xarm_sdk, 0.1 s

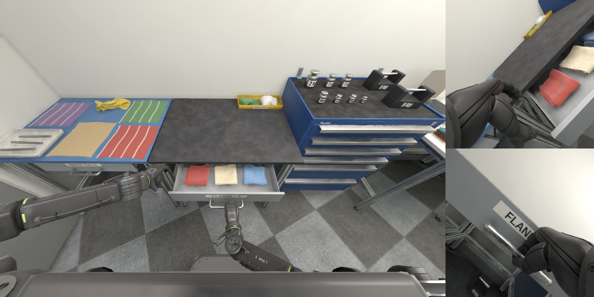R 382 -23 699, 59 4 -81, 81 6 59, 0, tips 13 36 103, 17 43 105, 5 36 101, -8 35 48, -18 35 43. L 445 256 866, 14 -2 -99, -98 14 -14, 60, tips 13 -3 104, 20 -76 105, 6 -76 105, -9 -34 55, -18 -33 50. Base. Head 0 50. Camera 129 1 1448, 64 0 -77, 0 -100 0
right.set_servo_cartesian([381.9, -23.4, 699.1, 143.9, 0.1, 93.9])
right.set_gripper_position(0)
right.move_thumb(13.4, 35.7, 103.3)
right.move_index(16.9, 42.8, 105.4)
right.move_middle(4.9, 35.6, 101.4)
right.move_ring(-8.1, 34.9, 47.7)
right.move_little(-18.3, 34.7, 42.8)
left.set_servo_cartesian([444.7, 256.3, 866.0, -172.1, 0.1, -97.9])
left.set_gripper_position(637)
left.move_thumb(13.0, -2.9, 104.2)
left.move_index(20.0, -76.0, 105.3)
left.move_middle(5.5, -76.0, 105.0)
left.move_ring(-8.6, -34.2, 55.0)
left.move_little(-18.1, -32.7, 49.7)
base.move(0.0, 0.0, 0.0)
head.move(0.0, 50.0)

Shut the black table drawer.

right.set_servo_cartesian([414.4, -22.7, 701.7, 143.2, 0.2, 93.9])
right.set_gripper_position(3)
right.move_thumb(12.5, 57.7, 92.3)
right.move_index(15.9, 29.2, 99.1)
right.move_middle(4.1, 31.5, 98.3)
right.move_ring(-8.6, 35.3, 47.3)
right.move_little(-18.0, 34.8, 42.6)
left.set_servo_cartesian([444.6, 256.3, 866.0, -172.1, 0.1, -97.9])
left.set_gripper_position(641)
left.move_thumb(12.7, -2.3, 104.5)
left.move_index(19.2, -75.9, 105.0)
left.move_middle(5.3, -76.2, 104.5)
left.move_ring(-8.7, -34.1, 54.5)
left.move_little(-17.4, -32.8, 49.0)
base.move(-0.1, 0.0, 0.0)
